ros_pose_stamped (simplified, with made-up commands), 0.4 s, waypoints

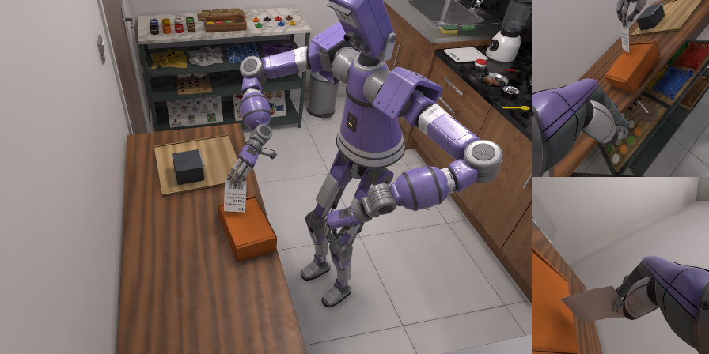R 533 -21 1024, 77 21 -60, 33 68 66, 0, tips 15 42 124, 21 53 125, 4 52 124, -12 49 121. L 366 330 996, 1 0 -100, -77 64 0, 0, tips 14 -39 123, 21 -48 125, 4 -49 125, -13 -51 122. Base. Camera 1030 932 2030, -40 -62 -67, -85 53 2
right_pose: {position: {x: 0.5329, y: -0.0212, z: 1.0242}, orientation: {x: 0.307, y: 0.842, z: 0.258, w: 0.362}}
right_gripper: {position: 0.0000}
right_thumb: {thumb_x: 0.0153, thumb_y: 0.0418, thumb_z: 0.1236}
right_index: {index_x: 0.0213, index_y: 0.0526, index_z: 0.1251}
right_middle: {middle_x: 0.0043, middle_y: 0.0521, middle_z: 0.1237}
right_ring: {ring_x: -0.0124, ring_y: 0.0489, ring_z: 0.1214}
left_pose: {position: {x: 0.3663, y: 0.3302, z: 0.9962}, orientation: {x: -0.422, y: 0.907, z: 0.000, w: 0.003}}
left_gripper: {position: 0.0000}
left_thumb: {thumb_x: 0.0140, thumb_y: -0.0385, thumb_z: 0.1233}
left_index: {index_x: 0.0213, index_y: -0.0481, index_z: 0.1248}
left_middle: {middle_x: 0.0037, middle_y: -0.0489, middle_z: 0.1245}
left_ring: {ring_x: -0.0127, ring_y: -0.0510, ring_z: 0.1218}
base: {forward: 0.0000, left: 0.0000, turn_left: 0.000}

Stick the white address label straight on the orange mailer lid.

right_pose: {position: {x: 0.5376, y: 0.0462, z: 1.0213}, orientation: {x: 0.172, y: 0.878, z: 0.306, w: 0.326}}
right_thumb: {thumb_x: 0.0160, thumb_y: 0.0527, thumb_z: 0.1195}
right_index: {index_x: 0.0203, index_y: 0.0446, index_z: 0.1221}
right_middle: {middle_x: 0.0043, middle_y: 0.0452, middle_z: 0.1198}
left_pose: {position: {x: 0.3663, y: 0.3302, z: 0.9959}, orientation: {x: -0.422, y: 0.907, z: 0.000, w: 0.003}}
left_thumb: {thumb_x: 0.0148, thumb_y: -0.0420, thumb_z: 0.1222}
left_index: {index_x: 0.0217, index_y: -0.0492, index_z: 0.1248}
left_middle: {middle_x: 0.0037, middle_y: -0.0487, middle_z: 0.1245}
left_ring: {ring_x: -0.0127, ring_y: -0.0514, ring_z: 0.1218}
base: {forward: 0.0001, left: 0.0000, turn_left: 0.000}
